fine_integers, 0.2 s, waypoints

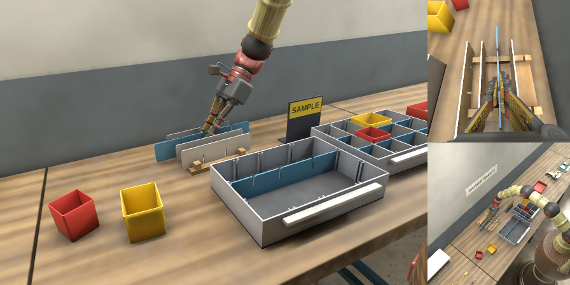R 744 -59 46, 8 58 -81, 99 -13 0, 3. Camera 142 322 369, 75 -50 -43, -57 -82 -5
74401,-5866,4630,-19966,-17534,-6486,252

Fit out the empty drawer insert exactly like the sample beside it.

74429,-5922,6619,-19970,-17530,-6488,0
